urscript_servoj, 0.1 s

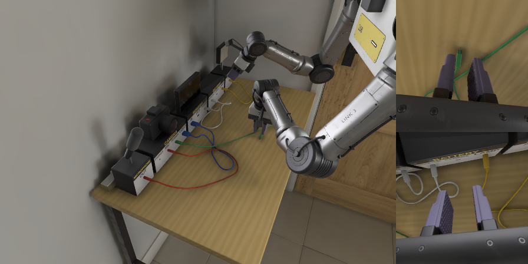R joints 4 19 -10 120 5 -94 32, 462 -285 940, 48 -15 -86, -29 -96 0, 30. L joints 27 8 -69 97 28 -99 143, 334 -50 832, 0 0 -100, 95 -32 0, 21. Torso joints 532. Base. Camera 413 824 1493, 15 -77 -62, -98 -17 -2
servoj([0.0669, 0.3309, -0.1682, 2.0979, 0.0795, -1.6382, 0.5596]) # right
rq_move(172) # right
servoj([0.4681, 0.1326, -1.2120, 1.6991, 0.4927, -1.7335, 2.4968]) # left
rq_move(198) # left
set_torso([0.532])
set_base([0.000, 0.000, 0.0000])

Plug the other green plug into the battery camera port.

servoj([0.0665, 0.3311, -0.1677, 2.0982, 0.0796, -1.6372, 0.5596]) # right
servoj([0.4455, 0.1603, -1.2159, 1.6688, 0.4768, -1.6726, 2.5249]) # left
set_base([0.000, 0.000, -0.0002])
